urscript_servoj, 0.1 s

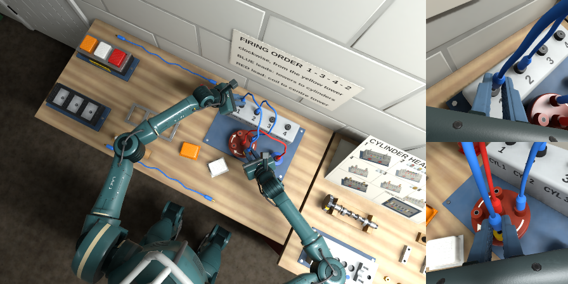R joints 78 44 -94 102 -115 33 19, 547 -64 112, 48 57 -67, 76 -64 0, 14. L joints 80 17 -81 48 -82 46 -27, 712 53 146, 46 -55 -70, -76 -65 1, 15. Torso joints 379. Base. Camera 347 -12 1236, 15 8 -99, 45 -89 -1
servoj([1.3655, 0.7602, -1.6369, 1.7881, -2.0104, 0.5826, 0.3254]) # right
rq_move(222) # right
servoj([1.3992, 0.2969, -1.4155, 0.8361, -1.4233, 0.8074, -0.4792]) # left
rq_move(221) # left
set_torso([0.379])
set_base([0.000, 0.000, 0.0000])

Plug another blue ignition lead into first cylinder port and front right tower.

servoj([1.3395, 0.7646, -1.6377, 1.7880, -2.0359, 0.5544, 0.3283]) # right
rq_move(254) # right
servoj([1.3826, 0.3008, -1.4189, 0.8444, -1.4280, 0.7917, -0.4801]) # left
rq_move(255) # left
